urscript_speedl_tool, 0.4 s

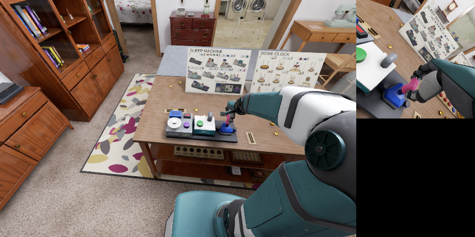R 267 532 459, 9 100 -1, 9 0 100, 30, tips 15 24 125, 24 69 125, 7 69 125. Base. Head 7 50. Camera 653, 0 76 65, 100 0 0

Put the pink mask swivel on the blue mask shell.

speedl(in_tool([-0.002, -0.002, 0.036, -0.01, -0.03, -0.04]), a=5)
rq_move(215)
set_thumb([0.000, 0.000, 0.000])
set_index([0.000, 0.000, 0.000])
set_middle([0.000, 0.000, 0.000])
set_base([0.000, 0.000, 0.000])
set_head([0.00, 0.00])
